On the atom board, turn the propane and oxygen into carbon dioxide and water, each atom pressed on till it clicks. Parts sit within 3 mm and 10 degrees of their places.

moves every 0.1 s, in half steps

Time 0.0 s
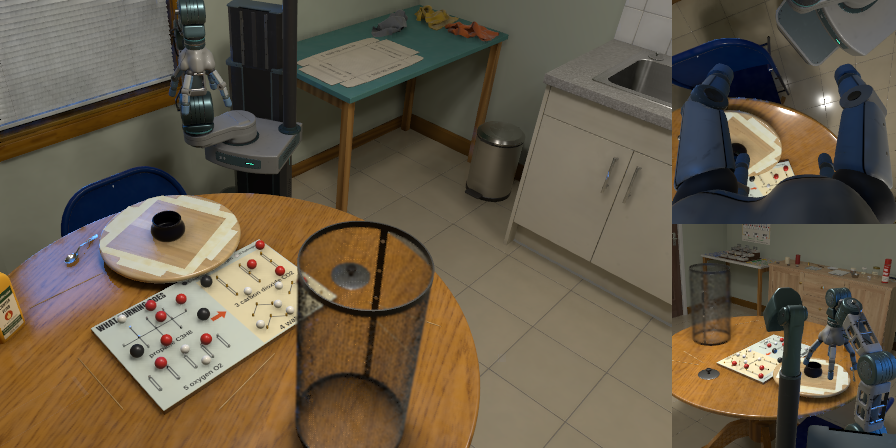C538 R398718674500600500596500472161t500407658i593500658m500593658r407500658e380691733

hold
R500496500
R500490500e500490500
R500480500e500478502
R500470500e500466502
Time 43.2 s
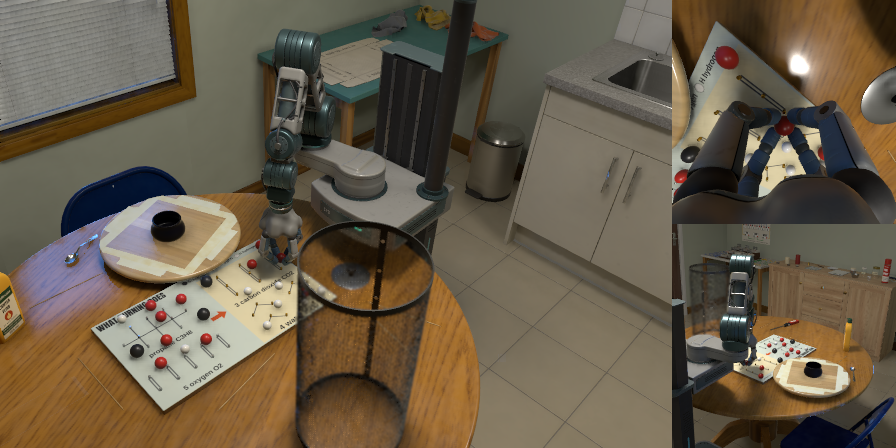C538 R469774558500600500565500424020t500481657i519500657m500520657r480500657e477644590

R500516500t500522487i467500478m500467478r533500478
R500532500t500532477i454500461m500454461r546500461
R500532500t500534475i453500458m500453458r548500457
R500524500t500535475i452500457m500452457r549500456
R500520502t500536473i450500453m500450453r550500452
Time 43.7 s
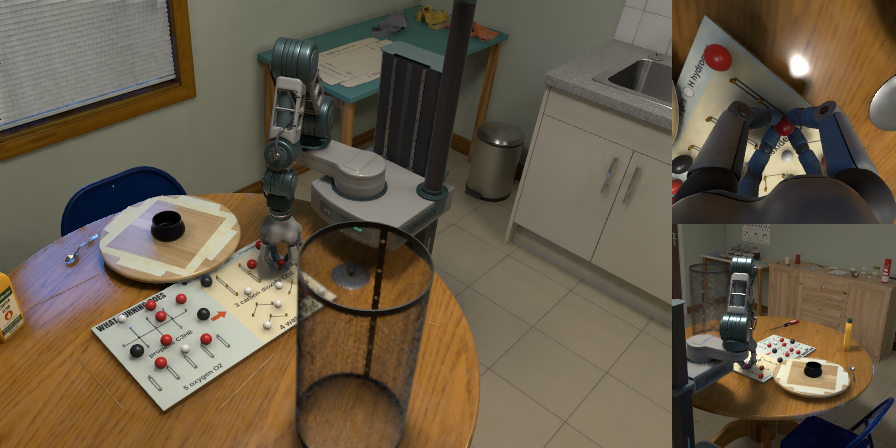C538 R469780558500600500565500424019t500482656i519500656m500520657r480500657e476648584

R500522500t500537472i450500451m500449451r551500450
R500526498
R500530498t500537471
R500530498
R498502498
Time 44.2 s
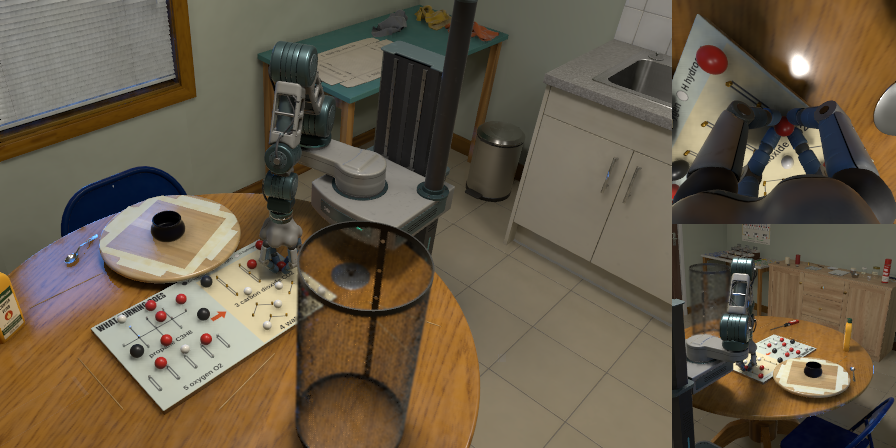C538 R469782558500600500565500424019t500482656i519500656m500520656r481500656e475649582

hold
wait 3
R498502498
R498500498
R498496498
hold
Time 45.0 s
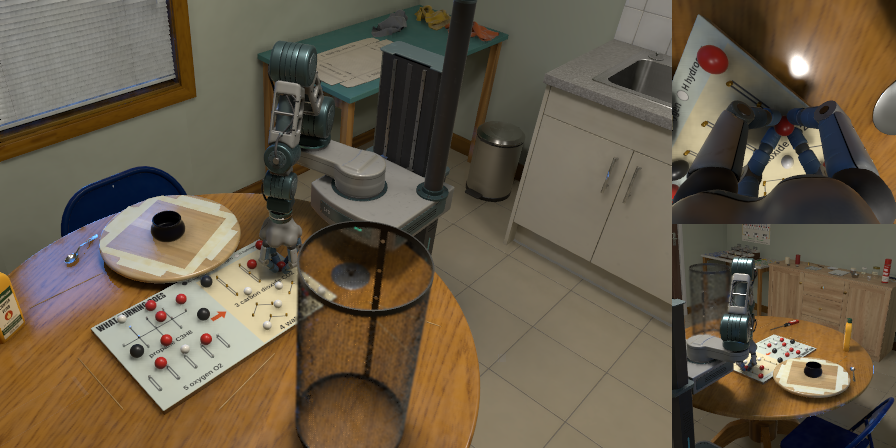C538 R469782558500600500565500424019t500482656i519500656m500520656r481500656e475649583

hold
Rt500530480i458500466m500458466r543500466
Rt500511494i483500491m500483491r517500491
Rt500499500i501500500m500501500r499500500
Rt500497500i503500500m500503500r497500500
Rt500497500i503500500m500503500r497500500
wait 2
Ri500500499
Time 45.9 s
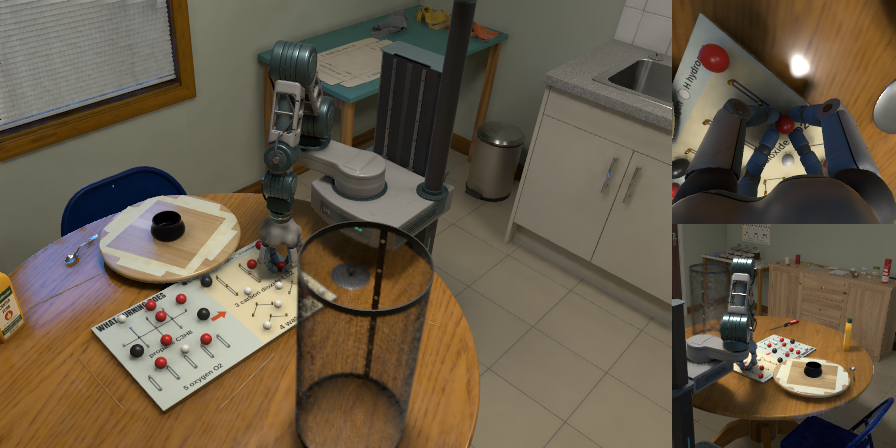C538 R469781558500600500565500424027t500478656i524500657m500524657r477500657e475649583

R500498500
R500486500
R500474502
R497466506500498500500t500499500r499500500
R490464515500496500500t500496501i503500501m500503500r497500500
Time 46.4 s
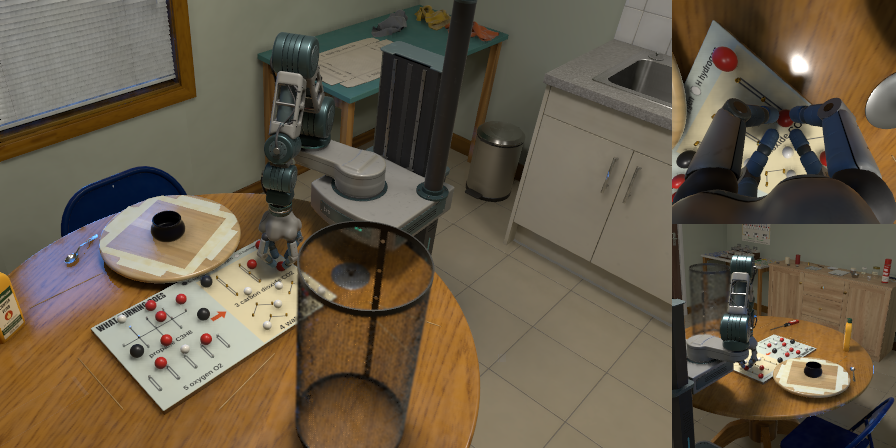C538 R468775559500600500566500425028t500477656i523500656m500524657r476500657e476646587

R475472531500490500500i504500501r496500500e503486553
R460482551500482500500t500496501m500503501e500494561
R446494569500476500500m500502501r498500501e494500560
R436502578500472500500e484502554
R446508569500476500500e484504542
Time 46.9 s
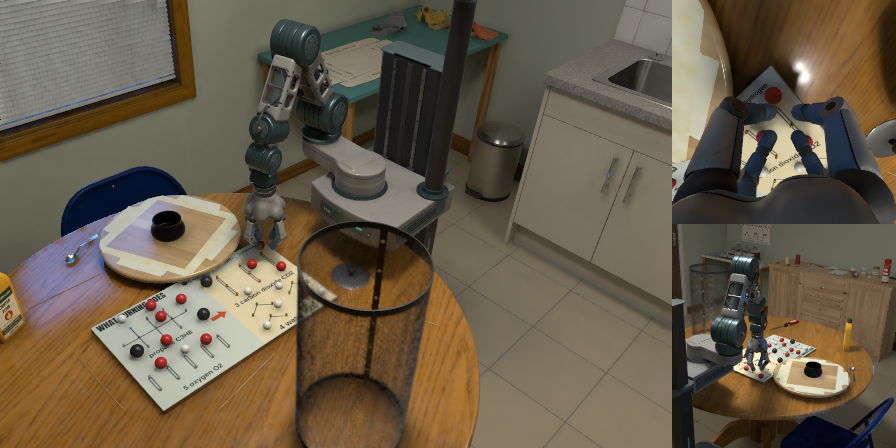C538 R456773575500600500579500439036t500473657i527500657m500527657r472500658e475644602

R461510549500484500500e483506524
R481506524500492500500
hold
R500500500
R502500500502500502500
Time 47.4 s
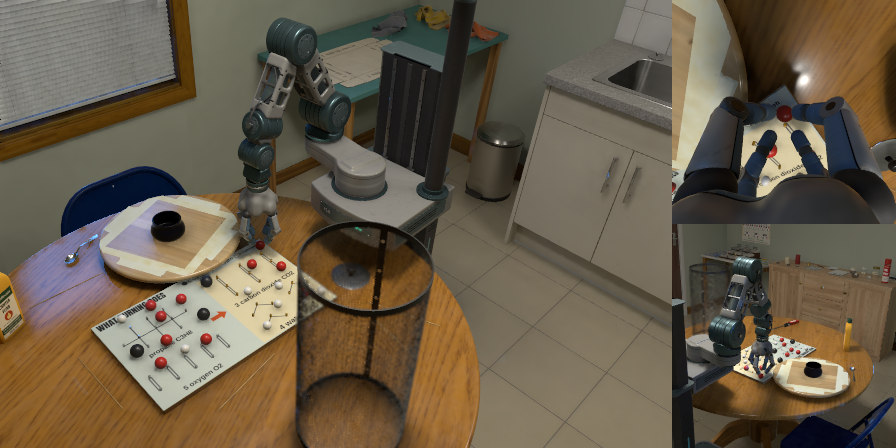C538 R452774579500600499582499443036t500473657i527500657m500527658r472500658e472644606

R500500500
hold
R500502500
R500514500
R500528500
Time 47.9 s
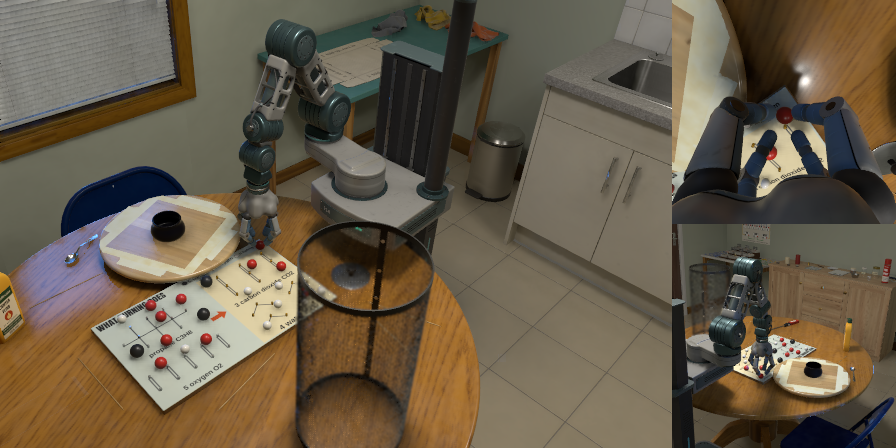C538 R452776579500600500582500443036t500473657i527500657m500527658r472500658e472645604

R500534500
R500530500t500505500i495500501m500495500r506500500
R500518500i491500501
R500508500t500505500i496500500m500495500r506500500
Rt500505500i494500500m500495500r506500500
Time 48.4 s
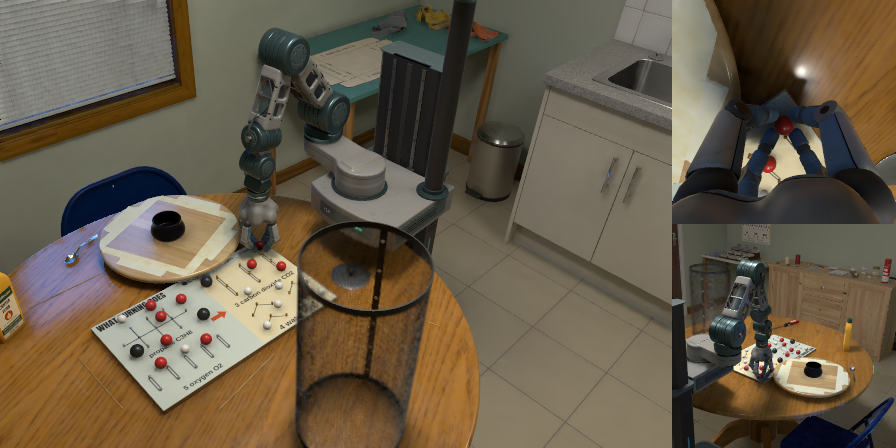C538 R452781579500600500582500443027t500478657i522500658m500523658r477500658e468649600

R500502500t500505500i499500499m500495500r501500499
Rt500506497i488500495m500490495r511500494
R500498500t500512493i477500488m500479489r522500488
R500486500t500518489i469500482m500471482r531500482
R500472498t500512493i478500488m500479488r522500488
